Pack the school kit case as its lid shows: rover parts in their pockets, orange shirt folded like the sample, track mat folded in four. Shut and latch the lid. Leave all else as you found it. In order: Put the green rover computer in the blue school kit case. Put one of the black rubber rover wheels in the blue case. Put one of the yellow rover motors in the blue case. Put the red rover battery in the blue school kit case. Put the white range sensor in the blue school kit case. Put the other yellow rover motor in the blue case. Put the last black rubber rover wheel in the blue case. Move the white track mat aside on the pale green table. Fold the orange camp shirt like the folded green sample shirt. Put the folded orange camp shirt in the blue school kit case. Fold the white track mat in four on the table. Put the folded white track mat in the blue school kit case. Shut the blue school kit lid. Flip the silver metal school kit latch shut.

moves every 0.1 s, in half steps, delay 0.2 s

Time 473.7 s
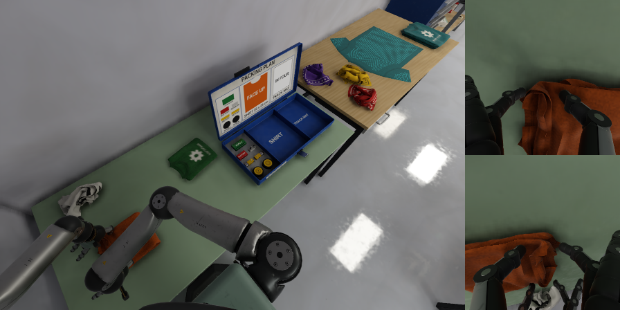C558 R387750265465592515428483433053t500464645i523603629m500534646r477599632e456654305 L361751296481598507575510566052t500536645i523398629m500466647r477400631e367641228

hold
hold
R498496503498500503500r500501499 L505498494498500503500
R492494507497498508500 L506498489492500504500
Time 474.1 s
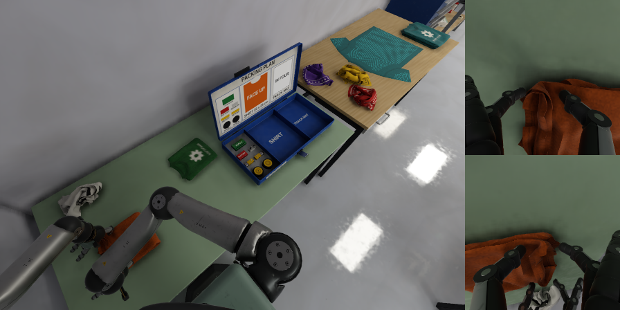C558 R387750265465592515428483433053t500464645i523603629m500534646r477602630e456654305 L361751296481598507575510566052t500536645i523398629m500466647r477400631e367641228

R491494508497498510500 L507498488490498503500
R492494507497498510500 L507496488492498504500
R488494499496498509500 L499496484494500505500
R484496488494498508500 L489496482494500505500
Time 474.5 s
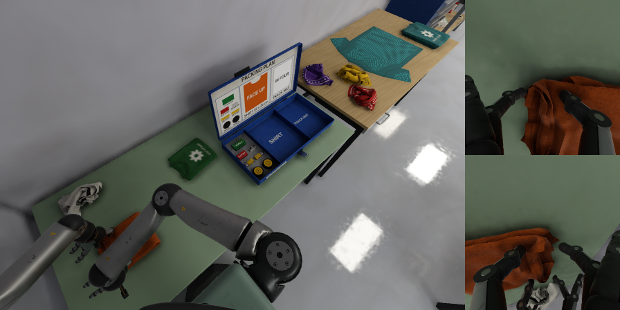C558 R385750266459590513429478433053t500464645i523603629m500534646r477602629e457654308 L362751294479598502574515566052t500536645i523398629m500466647r477400631e368640230

R482496484494498508500 L484498481492500507500
R482496484494498508500 L485498484494500508500
R482496487493498510500 L485496484494498508500
R484496485493498510500 L486496482494498508500
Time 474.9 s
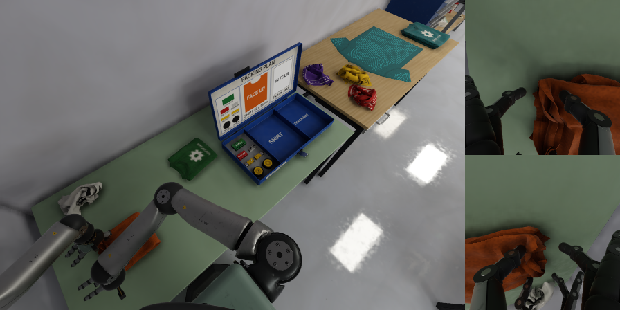C558 R380749263453588508432470433053t500464645i523603629m500534646r477602629e458655309 L358751290474597496573522565053t500536645i523398629m500466647r477400631e369640231

R486496485494498508500 L486496485495500506500
R488496486494498508500 L488494486495500506500
R488496486491498508500 L486494485494500508500
R487496488491498508500 L488496486494500508500
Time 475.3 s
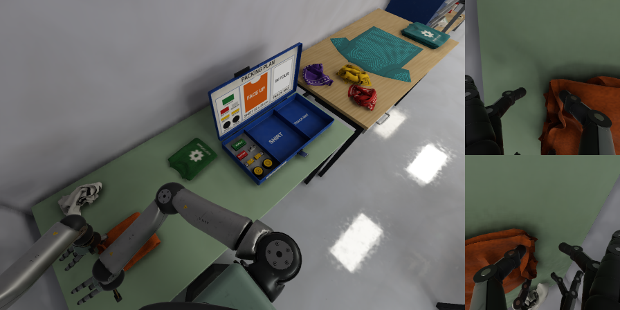C558 R376748260448585503435463434053t500464645i523603629m500534646r477602629e459657310 L355750286469595492571528564053t500536645i523398629m500466647r477400631e369639231

R487494488493498510500 L487496488494498508500
R490492487494498508500 L490492490494498508500
R500478493e500488503 L498478496
R513462500501500498500e500472507 L503462502
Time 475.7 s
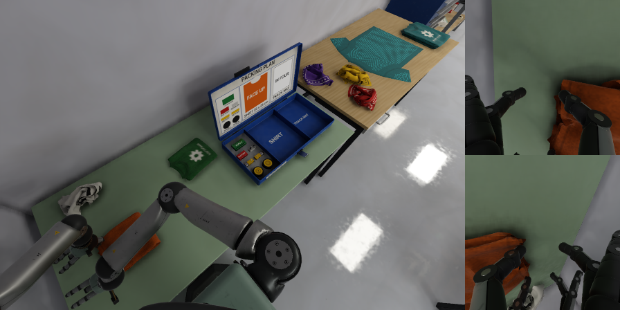C558 R372748257443582497439455435053t500464645i523603629m500534646r477602629e460659311 L351749283464592488569535563053t500536645i523398629m500466647r477400631e370639233

R518452503e501466506 L508452506
R518454503504502498500e501474506 L508454506
R513472502e500486503 L506472505
R506490502501500498500
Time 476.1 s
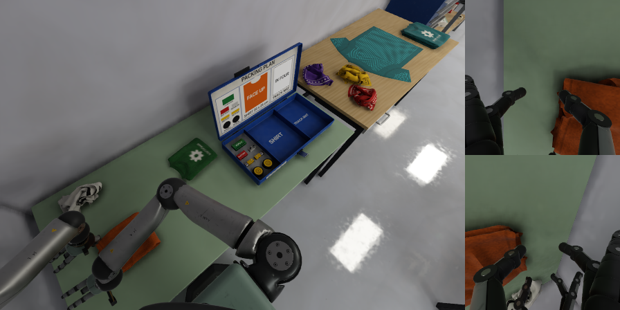C558 R375740257443582498438456435053t500464645i523603629m500534646r477602629e460654313 L352742284463592488569536563053t500536645i523398629m500466647r477400631e370635232

hold
hold
R530496520504500495500t500499500m500501500 L527494523502500497500t500501500m500499500
R559494542506502492500 L554490548505502494500
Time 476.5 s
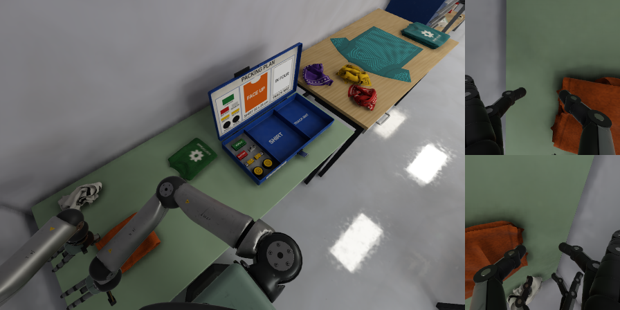C558 R376738258444583499438457435053t500464645i523603629m500534646r477602629e460652313 L352740285464592487569536563053t500536645i523398629m500466647r477400631e371633232

R567492551506504489500 L565488560508502493500m500499500
R566492552507502488500t500499500m500501500e525480534 L562488557508500493500t500501500
R563492550508502489500e524476531 L559490555508500493500
R562494547508502489500e524480531 L559492552508502493500
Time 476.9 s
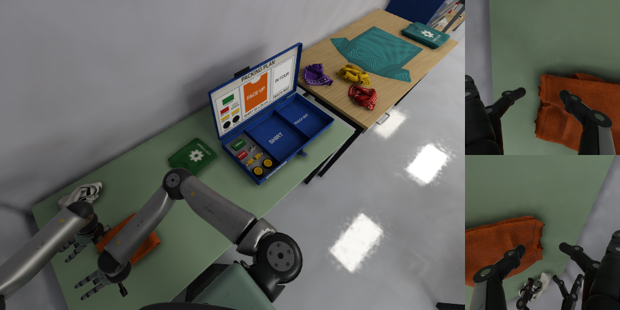C558 R389737268451587504434465434054t500463645i523603629m500535646r477602629e466648321 L364738296468595492571529564054t500537645i523398629m500465647r477400631e375633239

R557500543507502490500e524484528 L554498548508502493500
R551506541504502491500 L549504545506500495500
R548508539504502491500 L549508542505500496500
R548506539506502492500 L549508542505502496500
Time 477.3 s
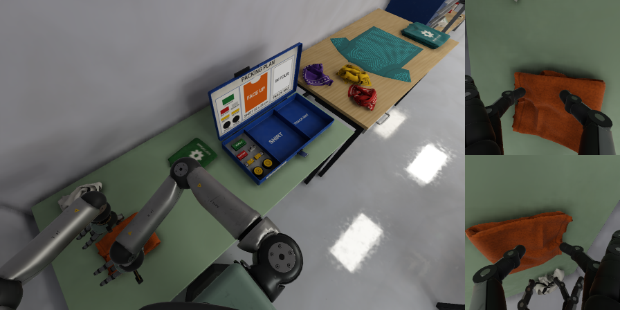C558 R402737278457590509431474433055t500463645i523603629m500535646r477602629e471645328 L376738307473596497572522565054t500537645i523398629m500465647r477400631e380635246

R551506539506502492500 L548508539505502496500
R549508537506502492500 L548506539505500496500
R549508537506502492500e524494521 L547506541505500496500
R546506535505502494500e529490522 L544506538
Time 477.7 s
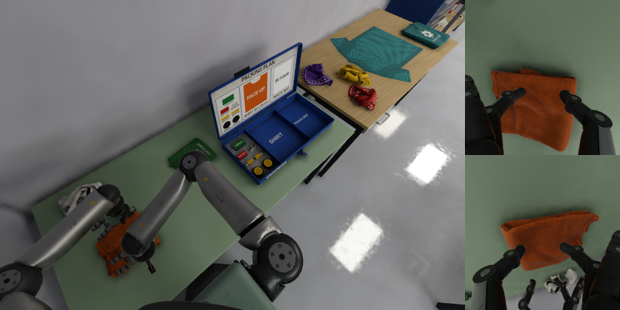C558 R412739287463592513428481433055t500463645i523603629m500535646r477602629e477644333 L387740317476597501573518565054t500537645i523398629m500465647r477400631e386638253

R529504522 L529504522
R510500507500500497500 L512502507501500498500
hold
R498498496501500498500 L498498496
